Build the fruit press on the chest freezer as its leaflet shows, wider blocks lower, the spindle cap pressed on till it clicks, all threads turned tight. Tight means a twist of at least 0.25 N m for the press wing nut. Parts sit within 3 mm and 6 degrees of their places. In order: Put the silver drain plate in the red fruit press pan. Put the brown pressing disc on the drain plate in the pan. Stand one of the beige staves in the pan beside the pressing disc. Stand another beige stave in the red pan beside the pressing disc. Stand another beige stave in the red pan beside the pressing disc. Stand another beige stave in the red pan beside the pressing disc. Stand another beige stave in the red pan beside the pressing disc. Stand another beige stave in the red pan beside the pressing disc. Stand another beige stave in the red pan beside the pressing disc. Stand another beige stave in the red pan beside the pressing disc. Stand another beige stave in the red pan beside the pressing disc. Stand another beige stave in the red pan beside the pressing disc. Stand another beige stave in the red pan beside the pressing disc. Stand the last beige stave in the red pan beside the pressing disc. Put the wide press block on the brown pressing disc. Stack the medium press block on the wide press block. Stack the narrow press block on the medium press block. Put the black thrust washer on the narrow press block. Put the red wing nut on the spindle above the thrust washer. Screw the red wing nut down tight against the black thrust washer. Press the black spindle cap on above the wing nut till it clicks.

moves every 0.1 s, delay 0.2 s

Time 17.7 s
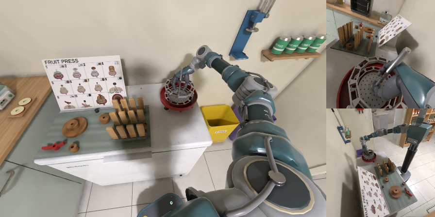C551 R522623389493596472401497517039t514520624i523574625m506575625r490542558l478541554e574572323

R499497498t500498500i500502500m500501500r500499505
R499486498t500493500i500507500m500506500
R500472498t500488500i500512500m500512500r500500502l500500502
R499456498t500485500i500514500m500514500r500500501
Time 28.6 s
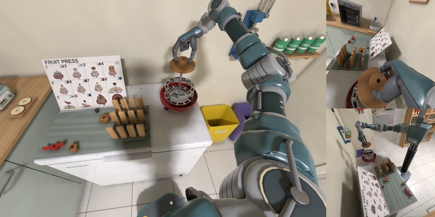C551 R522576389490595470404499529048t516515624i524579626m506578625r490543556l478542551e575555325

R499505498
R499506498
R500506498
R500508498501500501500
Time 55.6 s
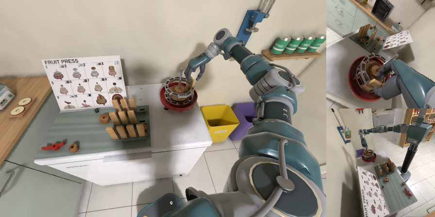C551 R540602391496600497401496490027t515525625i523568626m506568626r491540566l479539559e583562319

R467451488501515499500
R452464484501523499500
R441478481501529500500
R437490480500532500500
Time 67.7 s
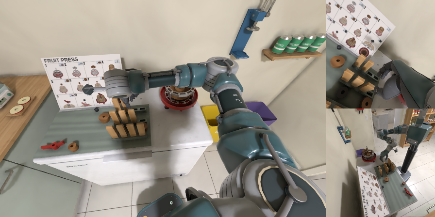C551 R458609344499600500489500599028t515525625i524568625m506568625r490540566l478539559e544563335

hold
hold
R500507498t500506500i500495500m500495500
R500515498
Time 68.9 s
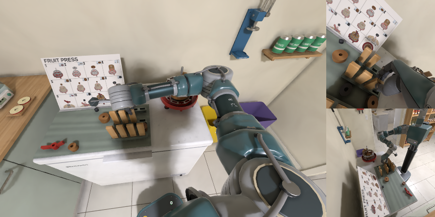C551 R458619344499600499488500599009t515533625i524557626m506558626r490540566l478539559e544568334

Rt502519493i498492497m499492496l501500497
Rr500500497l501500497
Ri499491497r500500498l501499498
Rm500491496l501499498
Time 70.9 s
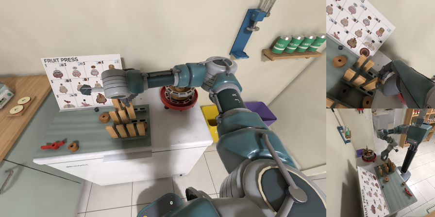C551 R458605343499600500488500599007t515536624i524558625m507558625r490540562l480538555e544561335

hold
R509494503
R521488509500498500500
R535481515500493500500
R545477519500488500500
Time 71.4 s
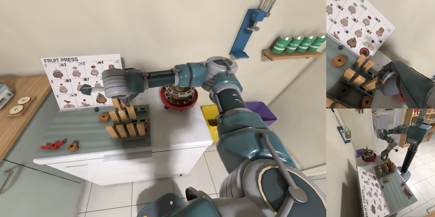C551 R461604345499600500488500599007t515536624i524558625m507558625r490540562l480538555e549560334

R551473521501483501500
R552472522501479501500
R552473522501476500500
R553474523500475500500
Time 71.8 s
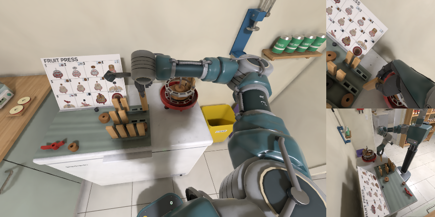C551 R480594354498600500468499595007t515536624i524558625m507558625r490540562l480538555e575556325

R553474523500474501500
R554474524501474501500
R554476524501474500500
R555479524501475500500
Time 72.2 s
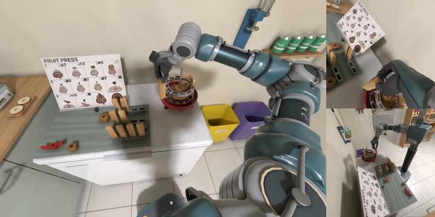C551 R503583364497600500436498576007t515536624i524558625m507558625r490540562l480538555e595554310

R555484524500478501500
R554491523500481501500
R545503519501487500500
R533515514501493499500
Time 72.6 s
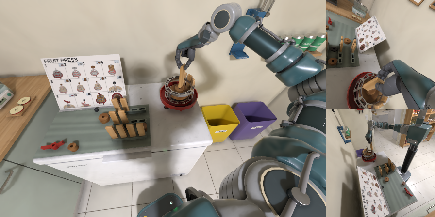C551 R526575376495600500414496550006t515536624i524558625m507558625r490540562l480538555e599554305

R519521507500497499500
R507521502
R501513499
hold
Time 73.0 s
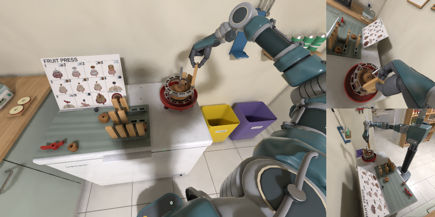C551 R539581381495600500409496541006t515536624i524558625m507558625r490540562l480538555e600555303

hold
hold
hold
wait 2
R499501498
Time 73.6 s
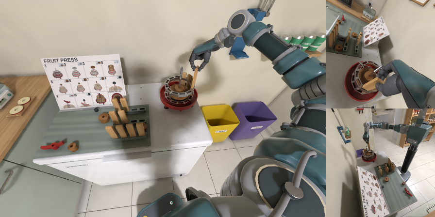C551 R539584381496600500409496542006t515536624i524558625m507558625r490540562l480538555e601555303

R499502498
R500504499
R500505499
R500507498
R499509498
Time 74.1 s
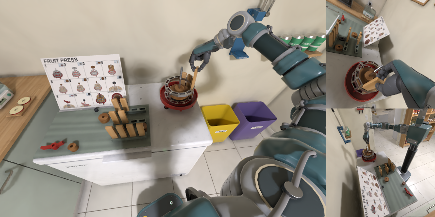C551 R539585382496600500409496542006t515536624i524558625m507558625r490540562l480538555e601555303

R499516498501500500500
R499522498
R500527498
R500529498
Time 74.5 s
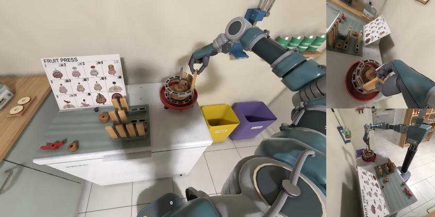C551 R539591381496600501409496542006t515536624i524558625m507558625r490540562l480538555e602556302

R500527498
R499522499
R499517499e500499501
R500513498
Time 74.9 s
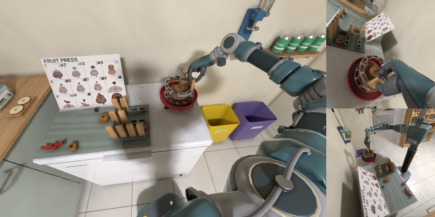C551 R539603381495600501409496542006t515536624i524558625m507558625r490540562l480538555e602557301

R500506498
hold
hold
hold
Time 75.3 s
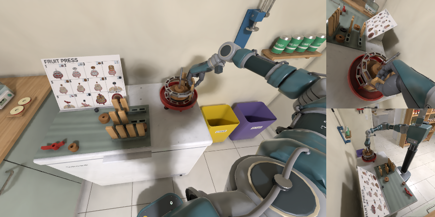C551 R539609381495600501409496542006t515536624i524558625m507558625r490540562l480538555e602558301

R499500499t501509497i499495498m500495498l500499500
Rt500499500i500499500m500499500l500500499
Ri500501500m500501500l500501500
Rt500499500i500502500m500502500l500501500
Rt500499500i500503500m500503500
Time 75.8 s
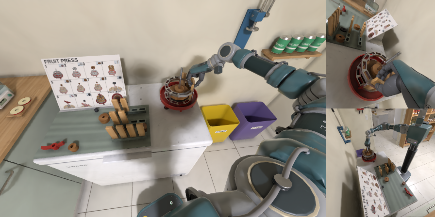C551 R539609382495600501409496542009t515534625i524558626m507559625r490540561l479538554e602558301

R499497498t500498500i500503500m500503500
R499485498t500492500i500508500m500508500r500500502l500500502
R499472498
R497462496r500500502
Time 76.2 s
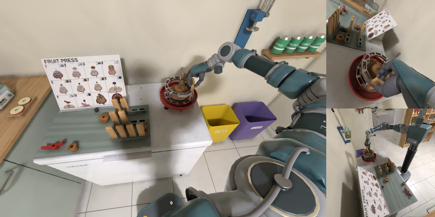C551 R539607381495600501409496542017t515531625i524563626m507563625r490540562l479539555e602557301

R491459493i500502500r500500502l501500502
R474464485500505500500r500500502
R456473476500510500500r500500502
R442482473500515499500l500500501
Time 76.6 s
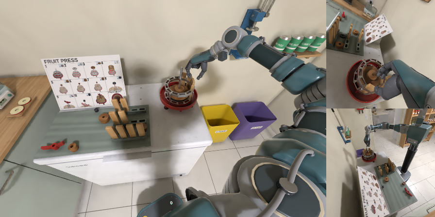C551 R534591378496600501410496544027t515526624i524568625m507568625r490540565l479538558e602556301

R436490473500519499500
R432496477500522500500
R432501480499524500500l500501501e469497534
R431505483499526500500e456495540
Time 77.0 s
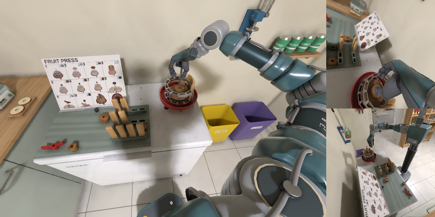C551 R508586368498600502425497566027t514526624i524568625m507568625r490540566l479538559e596557309

R431506486500527500500e444497543
R430511489500526500500e434500541
R431514493500525500500e426500537
R433519497500523500500
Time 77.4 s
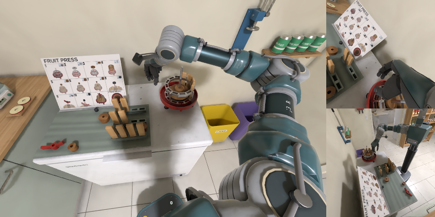C551 R479589362499600501455499589027t514525624i524568625m507568625r490540566l479539559e572554327

R436524499500520500500
R443533501500515500500
R453538503500510500500
R471536503500505500500e467514500
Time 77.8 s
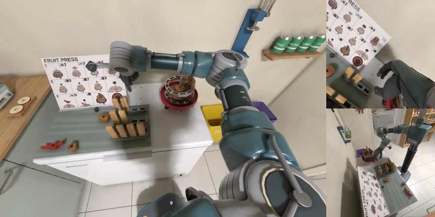C551 R452600362499600500483500599027t514525624i524568625m507568625r490540566l479539560e541558335

R488528501e487511499
R499515500
R500505499500500501500
hold
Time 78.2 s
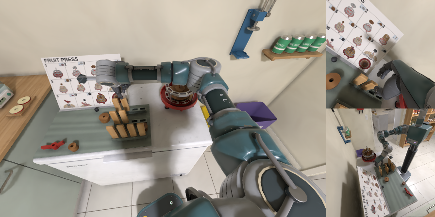C551 R445612363500600499488501599027t515525624i524568625m507568625r490540566l479539560e532563335

R499500498
R500501498t500503500i500497500m499497500
R500508499t500506500i500495500m499495500
R500515499i500495500m500495500
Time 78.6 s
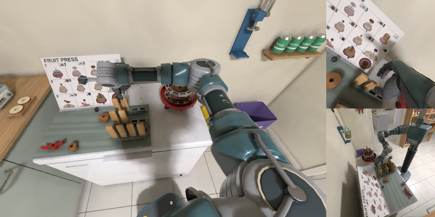C551 R444612363499600499488501599026t515526624i524568625m507568625r490540566l479539560e532563335

R499518498t500505500i500494500m500495500
R499515498t500505500i500494500m500495500
R500509498t500505500i500494500m500495500
R500502499t500505500i500494500m500494500
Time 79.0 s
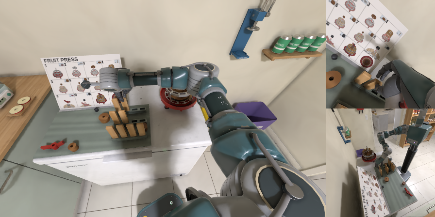C551 R444619363499600499488501599013t515533625i524560626m506561626r490540566l479539560e532567335

Rt501500500i500499500m500494500
Rt501504499i499497499m500498499
Rt501512496i499495498m500497497r500500498l500500498
Rt501519493i498492497m500495496r500500497
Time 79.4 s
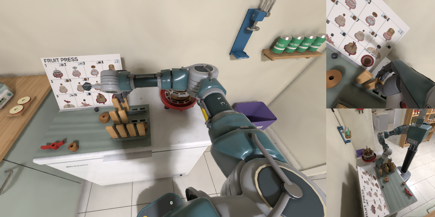C551 R444619363499600499488501599009t515533625i524558626m506557626r490540566l479539560e532567335

Rt502519493i498491496m499493496l501500497
Rr500500497
Rt502517494i498490496m499492496l501499498
Rl501499498
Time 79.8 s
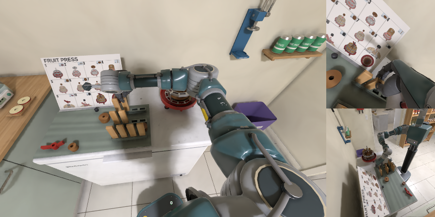C551 R444619363499600499488501599007t515536624i523558625m506558625r490540563l479539557e532567335

hold
Ri499490497
hold
hold
hold
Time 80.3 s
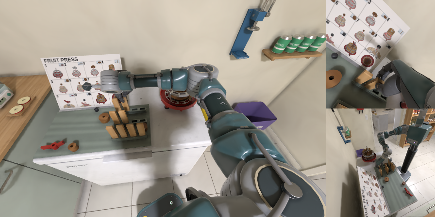C551 R444619363499600499488501599007t515536624i524557626m506558625r491540561l480538555e532567335

hold
hold
hold
R499485498
R499471498
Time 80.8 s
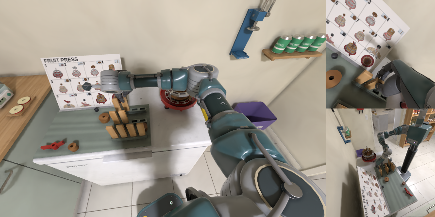C551 R444619363499600499488501599007t515536624i524557626m506558625r491540561l480538555e532567335

R499466498e500482502
R500471498
R500482499
hold
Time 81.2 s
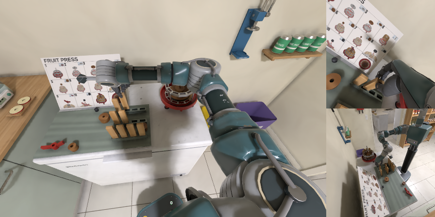C551 R444607363499600499488500599006t515536624i524557626m506558625r491540561l480538555e532561335

hold
hold
R510494504
R522489512
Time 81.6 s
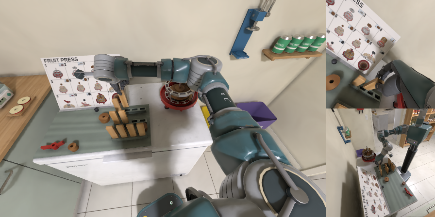C551 R444606363499600499488501599006t515536624i524557626m506558625r491540561l480538555e532560335

R538482521
R548478526501501500500e542489497
R553474529501502501500e546489494
R554474530e543489492
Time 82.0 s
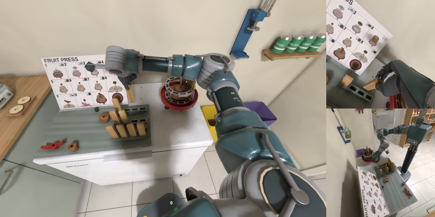C551 R459599372499600500488500599006t515536624i524557626m506558625r491540561l480538555e546557335

R554475531500501500500
R555475531500502500500
R556476531501502501500
R556476530
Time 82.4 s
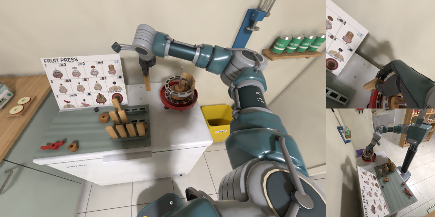C551 R482589386498600500491500600006t515536624i524557626m506558625r491540561l480538555e563554331

R556479531501501500500e527494487
R555482531501502500500e523494488
R551490528e518499490
R544500524e514503492
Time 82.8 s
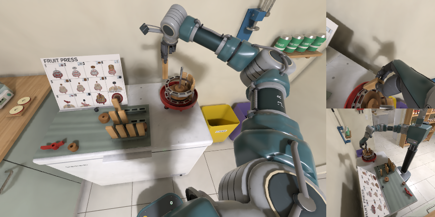C551 R506580400497600502493498600006t515536624i524557626m506558625r491540561l480538555e575552325

R529510515e509506495
R513515506e505506497
R503512501e502504499
hold
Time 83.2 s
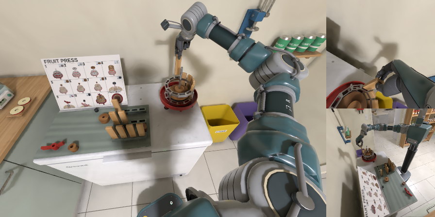C551 R519583408497600502493498600006t515536624i524557626m506558625r491540561l480538555e579553322

hold
hold
hold
hold
hold
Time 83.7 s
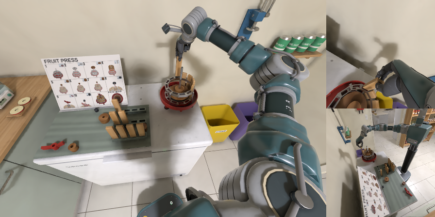C551 R519585408497600502493498600006t515536624i524557626m506558625r491540561l480538555e579554322

R499500498
R499501497
R499502498
R500504498
R499507498
R499510498
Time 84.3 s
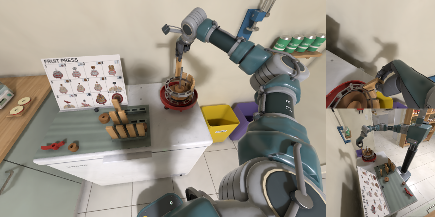C551 R519586408497600502493498600006t515536624i524557626m506558625r491540561l480538555e580554322

R500516499
R500522499
R500527498
R500530498500500501500
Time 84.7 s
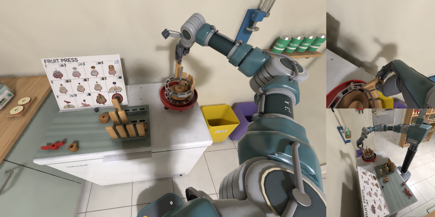C551 R519592408497600502493498600006t515536624i524557626m506558625r491540561l480538555e580557322

R500527498
R499522499
R499516498
R499513498
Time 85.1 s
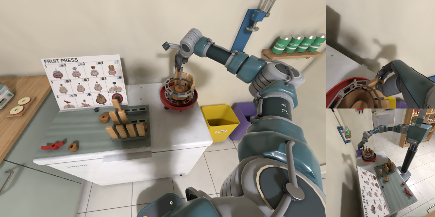C551 R519604408496600502493498600006t515536624i524557626m506558625r491540561l480538555e581560321

R500507498
hold
hold
hold
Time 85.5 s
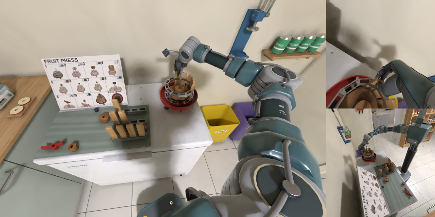C551 R519609408496600502493498600006t515536624i524557626m506558625r491540561l480538555e581562321

Rt501509497i499495498m500496498
R499499499t500501500i500499500m500499500
R499500499t500499500i500501500m500501500
Rt500499500i500502500m500502500
Rt500499500i500503500m500502500
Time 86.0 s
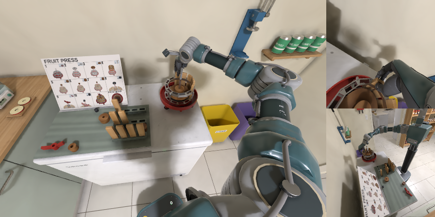C551 R519609408496600502493498600009t514534625i525558626m506559625r491540561l480538555e581562321

Rt500498500i500503500m500503500
Rt501492500i500509500m500508500r500500502l500500501
Ri499508500l500500503
hold
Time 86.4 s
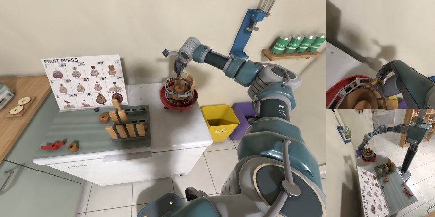C551 R519609408496600502493498600016t514531625i525562626m506563625r491540562l480538555e581562321

Rr500500502l500500503
Rr500500502
hold
Rr499500502l500501501
hold
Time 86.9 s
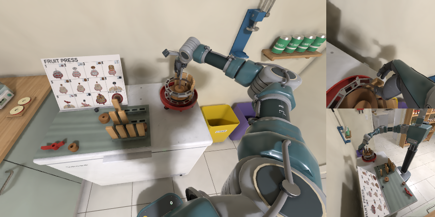C551 R519609408496600502493498600028t515525625i524568626m506568625r490540566l479539559e581562321

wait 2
R500492498e499494502
R500481498
R498471494
R493467487
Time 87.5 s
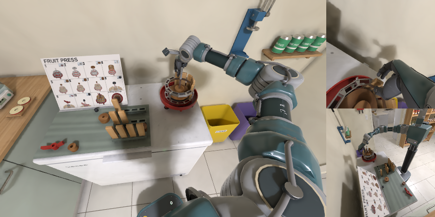C551 R519605408496600502493498600028t515525625i524568626m506568625r490540566l479539560e581559321

R485469474
R475475459
R469483448
R467490443499499499500
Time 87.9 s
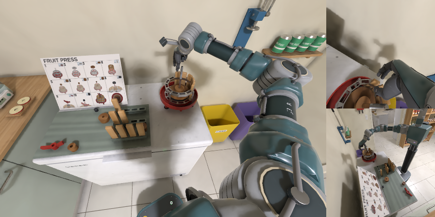C551 R514592398496600502493497600028t515525625i524568626m506568625r490540566l479539560e583556320

R467495442e498496502
R466499442499498499500e494496504
R465502442e489498508
R465505442498499499500
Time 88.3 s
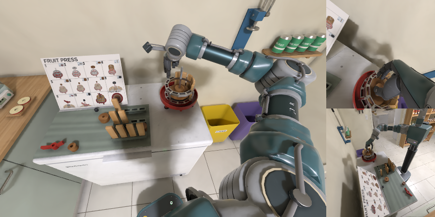C551 R500590374497600502492497600028t515525625i524568626m506568625r490540566l479539560e582555321

R466508442498499499500
R466510442498498499500
R466514443e467503517
R467518444
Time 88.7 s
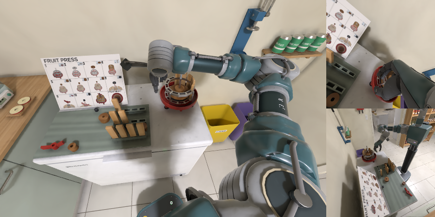C551 R487593350498600501490499599028t515525625i524568626m506568625r490540566l479539560e573555326

R469524448499499499500
R473532455
R481534467
R491528482
